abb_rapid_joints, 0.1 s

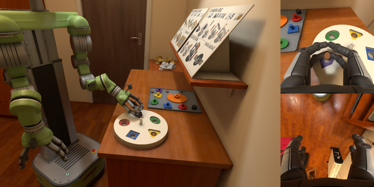R joints 20 -34 95 57 70 -160 4, 417 -322 26, 0 0 -100, 70 71 0, 126, tips 18 -74 147, 18 74 147, -18 74 147, -18 -74 147. L joints -23 -32 67 82 -10 -86 153, 578 132 66, 79 25 -56, 30 -95 0, 0, tips 18 8 143, 18 -5 142, -18 -16 146, -18 16 146. Torso joints 535. Base. Camera 946 -510 551, -44 77 -46, 86 51 3
T_ROB_R: MoveAbsJ [20.4,-34.4,94.8,56.6,70.2,-159.6,4.4], vmax, fine, tool0;
T_ROB_R: g_MoveTo 126.1;
T_ROB_R: Set_thumb [18.4,-73.8,146.7];
T_ROB_R: Set_index [18.4,73.7,146.7];
T_ROB_R: Set_middle [-18.4,73.7,146.7];
T_ROB_R: Set_ring [-18.4,-73.7,146.7];
T_ROB_L: MoveAbsJ [-23.3,-32.2,67.1,82.0,-10.0,-85.6,152.7], vmax, fine, tool0;
T_ROB_L: g_MoveTo 0.0;
T_ROB_L: Set_thumb [18.4,8.3,143.1];
T_ROB_L: Set_index [18.4,-5.5,141.8];
T_ROB_L: Set_middle [-18.4,-15.8,145.6];
T_ROB_L: Set_ring [-18.4,16.3,145.8];
Set_torso [535.2];
Set_base [0.0,0.0,0.0];

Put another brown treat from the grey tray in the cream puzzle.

T_ROB_L: MoveAbsJ [-23.6,-32.6,66.6,82.1,-10.6,-85.1,153.2], vmax, fine, tool0;
T_ROB_L: Set_thumb [18.4,7.4,143.1];
T_ROB_L: Set_index [18.4,-3.7,141.1];
T_ROB_L: Set_middle [-18.4,-3.3,140.8];
T_ROB_L: Set_ring [-18.4,3.7,140.9];
